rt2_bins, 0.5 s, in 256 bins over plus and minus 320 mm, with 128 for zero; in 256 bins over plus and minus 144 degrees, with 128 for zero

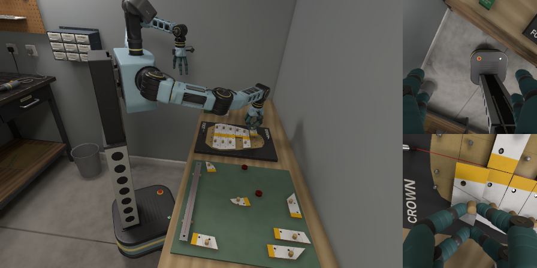R 621 -205 74, 3 12 -99, -96 29 1, 9, tips 19 -10 131, 19 15 131, -19 7 131, -19 -7 131. L 342 228 293, 0 0 -100, 0 -100 0, 112, tips 19 66 131, 19 -66 131, -19 -66 131, -19 66 131. Base. Camera -98 -1049 678, 36 76 -54, 91 -40 5

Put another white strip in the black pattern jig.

0 128 128 122 128 128 128 255 128 128 128 128 128 128 128 128 128 128 128 128 128 128 128 128 128 128 0 128 128 128 128 128 128 128 128 128 128 128 128 128 128 128
